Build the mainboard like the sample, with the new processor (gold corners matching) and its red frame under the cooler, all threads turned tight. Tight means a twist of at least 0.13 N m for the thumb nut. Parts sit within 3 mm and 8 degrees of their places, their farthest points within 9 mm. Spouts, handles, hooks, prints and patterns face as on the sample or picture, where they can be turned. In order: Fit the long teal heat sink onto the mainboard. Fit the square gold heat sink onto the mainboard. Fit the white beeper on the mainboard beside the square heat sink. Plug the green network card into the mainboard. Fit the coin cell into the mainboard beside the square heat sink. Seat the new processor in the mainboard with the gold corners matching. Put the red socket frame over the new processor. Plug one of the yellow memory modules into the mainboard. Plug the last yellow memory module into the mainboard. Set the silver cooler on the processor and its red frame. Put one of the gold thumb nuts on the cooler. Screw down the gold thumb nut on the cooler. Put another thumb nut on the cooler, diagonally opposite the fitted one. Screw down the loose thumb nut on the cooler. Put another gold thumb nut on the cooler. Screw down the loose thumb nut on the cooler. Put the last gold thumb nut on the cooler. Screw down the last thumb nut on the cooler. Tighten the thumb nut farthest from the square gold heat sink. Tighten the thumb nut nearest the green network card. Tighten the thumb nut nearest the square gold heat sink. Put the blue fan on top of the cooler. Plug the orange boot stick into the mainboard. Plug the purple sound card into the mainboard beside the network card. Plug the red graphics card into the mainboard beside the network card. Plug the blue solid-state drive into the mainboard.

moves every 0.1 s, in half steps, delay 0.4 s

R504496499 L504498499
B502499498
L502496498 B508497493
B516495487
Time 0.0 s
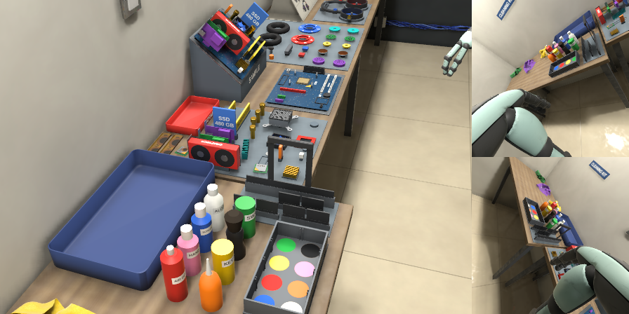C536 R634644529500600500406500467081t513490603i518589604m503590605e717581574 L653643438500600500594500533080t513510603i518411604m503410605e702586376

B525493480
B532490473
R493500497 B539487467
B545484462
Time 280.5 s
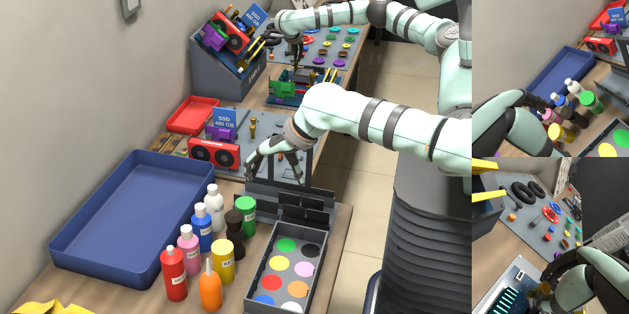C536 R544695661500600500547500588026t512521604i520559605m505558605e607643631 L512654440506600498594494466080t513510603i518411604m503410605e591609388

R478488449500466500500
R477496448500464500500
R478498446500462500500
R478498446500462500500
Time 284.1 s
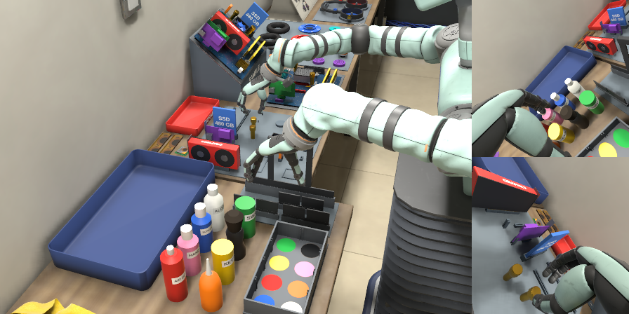C536 R504696574501600500400501500027t513520604i520559605m505559605e589659616 L512654440506600498594494466080t513510603i518411604m503410605e591609388

R503496503
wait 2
R503506503
R501516501
R501522501500500503500
R501522501
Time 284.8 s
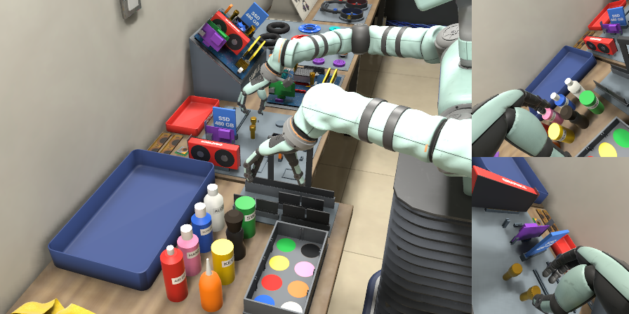C536 R504696574501600500400501500027t513520604i520559605m505559605e589659616 L512654440506600498594494466080t513510603i518411604m503410605e591609388

R503518500
R503514500
hold
hold
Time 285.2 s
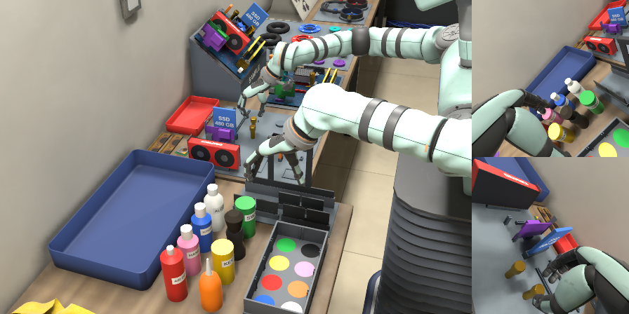C536 R504699575500600500400500500027t513520604i520559605m505559605e590661616 L512655440506600498594494466080t513510603i518411604m503410605e591609388

R503496503t500502500i500498500m500498500
Rt500504500i500496500m500495500
Rt500504500
R503498500t500504500i500496500m500495500
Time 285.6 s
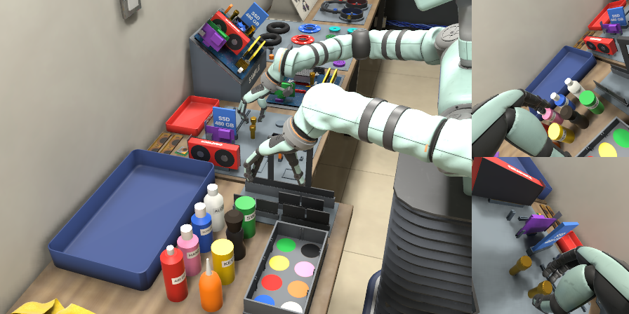C536 R504703575500600500400500500027t513520604i520559605m505559605e590663616 L512654440506600498594494466080t513510603i518411604m503410605e591609388

Rt500504500i500496500m500495500
Ri500496500m500495500
Rt500504500i500496500m500495500
Rt500499500i500496500m500501500
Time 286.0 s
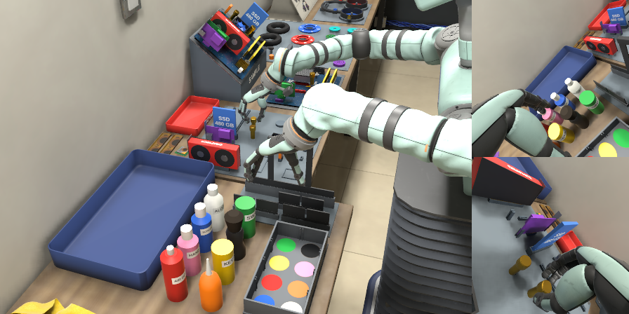C536 R504703575499600500400499500020t513523604i520556605m505556605e590663616 L512654440506600498594494466080t513510603i518411604m503410605e591609388

Ri500496500
Ri500495500
Rt500506499i500499500m500496499
Rt501510498i499498499m500494499
